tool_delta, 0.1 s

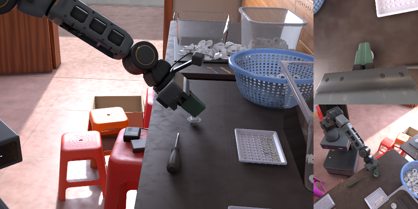R 108 420 898, 75 66 -5, -8 1 -100, 0. Camera 463, 1 42 91, 100 -2 0

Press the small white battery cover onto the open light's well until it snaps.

R499500501500500500501
